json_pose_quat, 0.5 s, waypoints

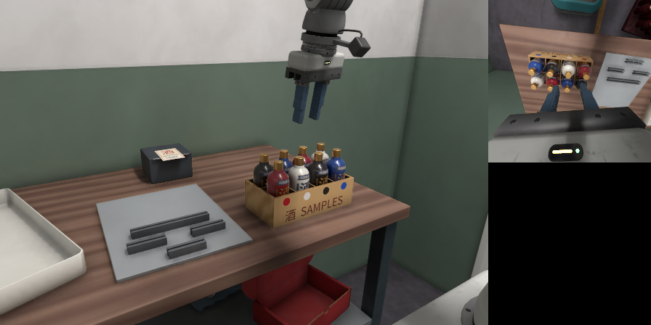R 509 -31 227, 15 2 -99, -19 98 0, 40. Base. Camera -11 407 363, 82 -46 -33, -49 -87 0
{"arm": {"position": [0.509, -0.031, 0.227], "rotation": [0.076, -0.096, 0.992, 0.005], "gripper": 0.040}, "base": [0.000, 0.000, 0.000]}

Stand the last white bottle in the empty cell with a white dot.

{"arm": {"position": [0.456, -0.028, 0.266], "rotation": [0.046, -0.097, 0.994, 0.001]}}
